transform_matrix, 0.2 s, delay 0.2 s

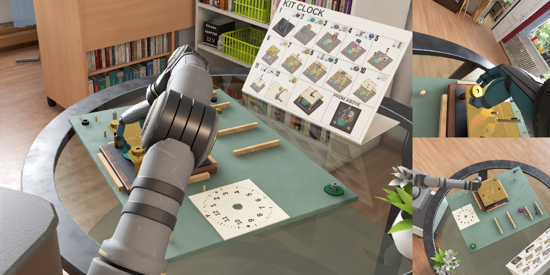R 530 194 100, 1 -1 -100, -10 99 -1, 33, tips 12 16 105, 20 62 105, 5 62 106. Base. Camera -297 -236 649, 83 28 -49, 34 -94 3
matrix: -0.994 -0.105 0.010 0.530 -0.105 0.994 -0.007 0.194 -0.009 -0.008 -1.000 0.100; gripper: 0.033; thumb: 0.012 0.016 0.105; index: 0.020 0.062 0.105; middle: 0.005 0.062 0.106
base: 0.000 0.000 0.000

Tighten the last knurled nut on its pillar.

matrix: -0.854 -0.520 0.002 0.530 -0.520 0.854 -0.003 0.192 0.000 -0.004 -1.000 0.098; index: 0.020 0.063 0.105
